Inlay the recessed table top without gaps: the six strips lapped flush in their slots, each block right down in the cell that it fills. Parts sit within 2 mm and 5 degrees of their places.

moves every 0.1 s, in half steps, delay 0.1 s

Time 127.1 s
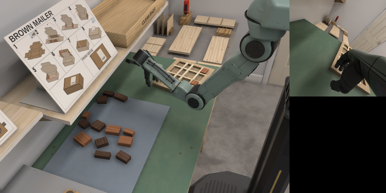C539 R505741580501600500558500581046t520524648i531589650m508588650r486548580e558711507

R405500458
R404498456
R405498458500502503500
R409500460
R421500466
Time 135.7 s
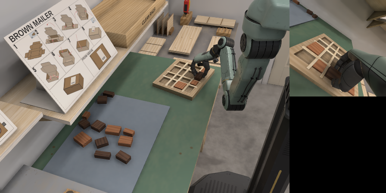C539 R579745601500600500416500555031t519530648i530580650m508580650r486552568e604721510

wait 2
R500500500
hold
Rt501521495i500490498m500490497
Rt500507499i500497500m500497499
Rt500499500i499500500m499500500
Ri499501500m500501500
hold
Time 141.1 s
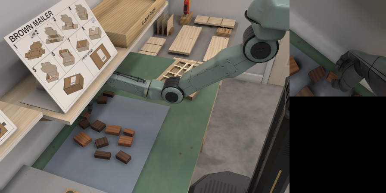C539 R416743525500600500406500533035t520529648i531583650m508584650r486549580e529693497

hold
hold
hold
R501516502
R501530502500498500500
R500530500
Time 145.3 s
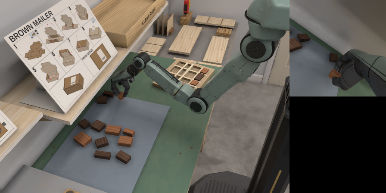C539 R466740555499600500409499542021t520535648i530576650m508576649r486551568e563715503

R593502556499506498500
R591500558
R591502558499504498500
R593502556500506497500
R593500556500506497500
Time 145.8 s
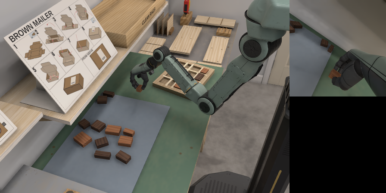C539 R491740570499600499411499546021t520535648i530576650m508576649r486551568e575719505

R591500555500506500500
R593502556500506500500
R591500558499506498500
R590500556500506497500
R589500554500506497500
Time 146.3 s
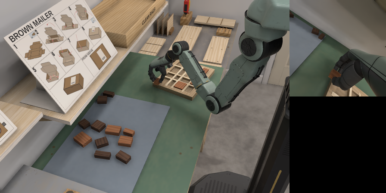C539 R517740586499600499414499551021t520535648i530576650m508576649r486551568e585720508

R587500553499506498500
R581500550500506500500
R569502541
R555504532502502499500
R538506522500502497500
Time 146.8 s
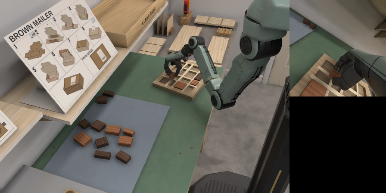C539 R540741599499600499417499555021t520535648i530576650m508576649r486551568e592720513

R523508515
R510506507500502500500
R503502500500502500500
R500500500
hold
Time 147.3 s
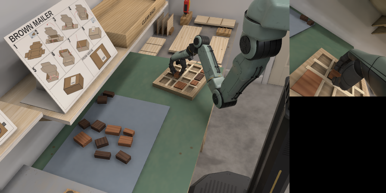C539 R546742603499600499418500557021t520535648i530576650m508576649r486551568e593719514

R499502498
R499510498
R497516500502500499500
R499514498
R500508497
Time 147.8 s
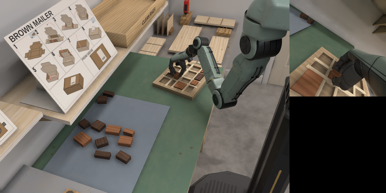C539 R545744603500600500418500557021t520535648i530576650m508576649r486551568e593720513

R500504500
R497502502
R498502504
hold
R503500500
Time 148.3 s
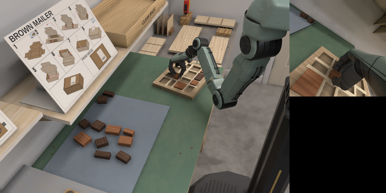C539 R545745603500600500418500557021t519535648i530575650m508576649r486551568e593720513

R504500499
R502500499
R499502498
R499504498
R500506500
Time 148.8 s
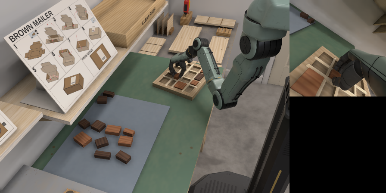C539 R546746603500600500418500557021t519535648i530576650m508576649r486551568e593720513

hold
hold
hold
Rt501514497i499493498m500493498
Rt500499500i500499500m500499500
Ri500501500m500501500
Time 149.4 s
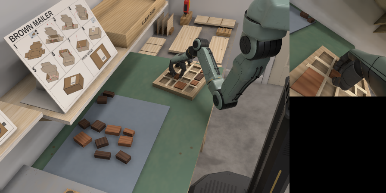C539 R546746603500600500418500557022t519534649i530576650m508576650r486551568e593720512

hold
Rt500501500i500501500m500501500
Rt500500499i500501500m500501500
Rt500496500i500505500m500504500
hold
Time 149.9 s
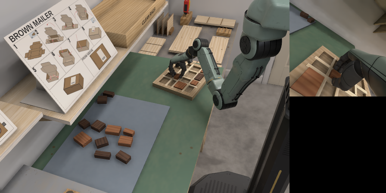C539 R546746603500600500418500557026t519532648i531578650m508578650r486551568e593720512

Rt500498500r500499502
Rr500499506
R497494500t501498500i500503500m500503500r500497508
R496482498t501494501i500506500m500507500r500498508
R485476493500498500500t500491501i500509500m500509500r500499505
